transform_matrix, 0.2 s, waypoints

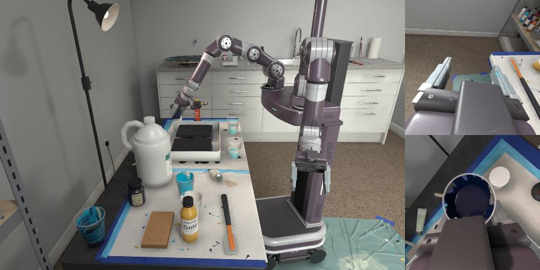R 613 -277 122, 45 -34 -83, -74 -66 -13, 63. L 254 615 150, 37 80 -47, 91 -42 0, 86. Base. Camera 682 1255 648, -13 -90 -41, -99 15 -2
right matrix: 0.504 -0.739 0.448 0.613 -0.667 -0.662 -0.341 -0.277 0.549 -0.127 -0.826 0.122; gripper: 0.063
left matrix: 0.201 0.906 0.373 0.254 0.422 -0.424 0.802 0.615 0.884 -0.003 -0.467 0.150; gripper: 0.086
base: 0.000 0.000 0.000

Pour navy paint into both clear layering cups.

right matrix: 0.383 -0.830 0.406 0.564 -0.765 -0.531 -0.364 -0.255 0.517 -0.171 -0.838 0.127; gripper: 0.062
left matrix: 0.201 0.906 0.374 0.253 0.422 -0.424 0.801 0.615 0.884 -0.003 -0.467 0.151
